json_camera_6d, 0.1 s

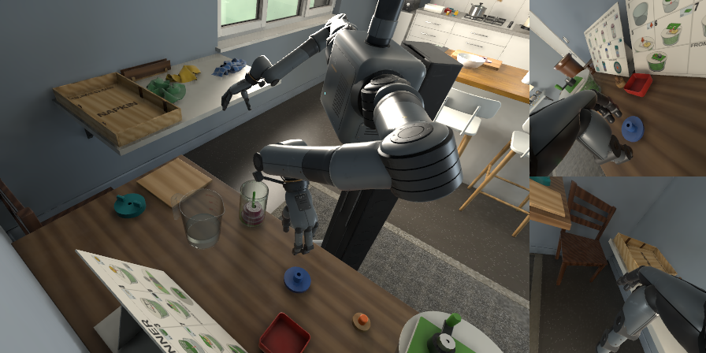R -131 -325 1377, -10 75 65, -99 -2 -13, 96, tips 17 -13 122, 29 106 123, 6 107 125, -18 107 121. L 73 162 767, -10 75 66, -39 -64 66, 54, tips 17 -11 124, 27 -82 125, 6 -82 125, -13 -40 67. Base. Camera 747, 10 -75 -65
{"right": {"position": [-0.131, -0.325, 1.377], "rotation": [0.083, 0.659, -0.748, -0.992, -0.018, -0.126], "gripper": 0.096, "thumb": [0.017, -0.013, 0.122], "index": [0.029, 0.106, 0.123], "middle": [0.006, 0.107, 0.125], "ring": [-0.018, 0.107, 0.121]}, "left": {"position": [0.073, 0.162, 0.767], "rotation": [-0.914, 0.195, -0.357, -0.394, -0.637, 0.662], "gripper": 0.054, "thumb": [0.017, -0.011, 0.124], "index": [0.027, -0.082, 0.125], "middle": [0.006, -0.082, 0.125], "ring": [-0.013, -0.040, 0.067]}, "base": [0.000, 0.000, 0.000]}

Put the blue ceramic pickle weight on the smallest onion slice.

{"right": {"position": [-0.131, -0.325, 1.377], "rotation": [0.083, 0.659, -0.748, -0.992, -0.019, -0.126], "gripper": 0.096, "thumb": [0.017, -0.013, 0.122], "index": [0.029, 0.106, 0.124], "middle": [0.006, 0.107, 0.125], "ring": [-0.018, 0.107, 0.121]}, "left": {"position": [0.085, 0.198, 0.766], "rotation": [-0.841, 0.291, -0.456, -0.532, -0.599, 0.598], "gripper": 0.054, "thumb": [0.017, -0.011, 0.124], "index": [0.027, -0.083, 0.125], "middle": [0.006, -0.081, 0.125], "ring": [-0.013, -0.040, 0.066]}, "base": [0.000, 0.000, 0.000]}
